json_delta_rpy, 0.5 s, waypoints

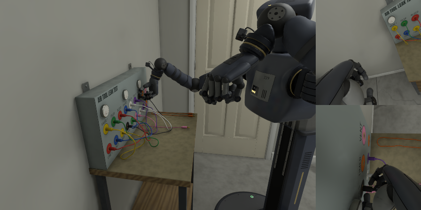R 633 -335 1025, 80 37 -48, -33 -40 -85, 11, tips 17 29 107, 17 65 108, 7 44 71, -10 41 63, -22 40 57. L 458 301 1188, 0 0 -100, -100 1 0, 11, tips 18 -28 106, 17 -66 108, 6 -43 74, -10 -40 66, -22 -39 59. Base. Camera 682 734 1369, -13 -93 -35, -99 15 -5

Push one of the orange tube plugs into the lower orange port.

{"right": {"position": {"x": -108.4, "y": -9.4, "z": 4.9}, "rotation": {"roll": -5.6, "pitch": 4.2, "yaw": 20.8}, "grip": 0.13, "thumb": {"thumb_x": 0.5, "thumb_y": -0.8, "thumb_z": -0.6}, "index": {"index_x": 0.0, "index_y": 0.9, "index_z": 0.0}, "middle": {"middle_x": 0.0, "middle_y": 0.1, "middle_z": 2.9}, "ring": {"ring_x": 0.0, "ring_y": 0.1, "ring_z": 3.0}, "little": {"little_x": 0.0, "little_y": 0.0, "little_z": 2.3}}, "left": {"position": {"x": -0.7, "y": 0.0, "z": 0.3}, "grip": 0.11, "thumb": {"thumb_x": 0.0, "thumb_y": -0.1, "thumb_z": 0.0}, "index": {"index_x": 0.0, "index_y": 0.9, "index_z": 0.0}, "middle": {"middle_x": 0.0, "middle_y": -0.1, "middle_z": 0.2}, "ring": {"ring_x": 0.0, "ring_y": -0.1, "ring_z": 0.1}, "little": {"little_x": 0.4, "little_y": -0.1, "little_z": -0.5}}}
